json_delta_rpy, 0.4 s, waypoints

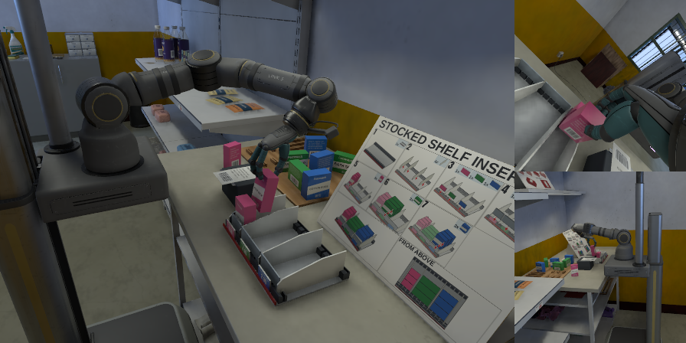R 370 -257 151, -19 -1 -98, -98 -1 19, 26, tips 14 20 105, 18 58 106, 4 59 105. Base. Camera 45 -867 495, 39 81 -44, 90 -43 3

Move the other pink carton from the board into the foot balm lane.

{"arm": {"position": {"x": -1.6, "y": -0.3, "z": -48.4}, "rotation": {"roll": 0.0, "pitch": 0.1, "yaw": 0.0}, "grip": 0.14, "thumb": {"thumb_x": 0.9, "thumb_y": 8.1, "thumb_z": -1.4}, "index": {"index_x": -0.6, "index_y": -5.2, "index_z": -1.2}, "middle": {"middle_x": 0.0, "middle_y": -2.3, "middle_z": -0.7}}}
